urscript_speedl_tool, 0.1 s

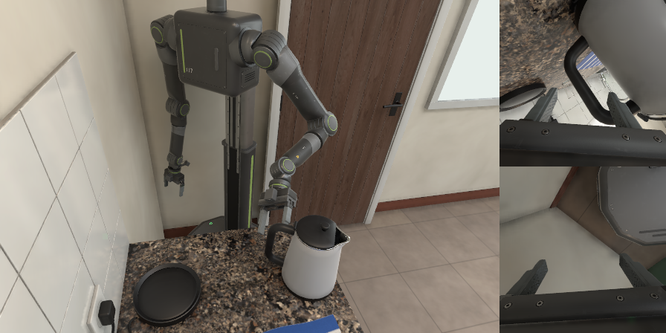R -390 1088 1331, -13 99 -4, 81 9 -58, 110. L 92 652 627, -18 42 -89, 72 -56 -41, 75. Camera 1688, 2 57 82, 100 -4 0

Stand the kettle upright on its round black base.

speedl(in_tool([0.000, 0.000, 0.000, 0.00, 0.00, 0.00]), a=5) # right
rq_move(0) # right
speedl(in_tool([-0.002, -0.002, 0.141, 0.00, 0.02, 0.03]), a=5) # left
rq_move(80) # left
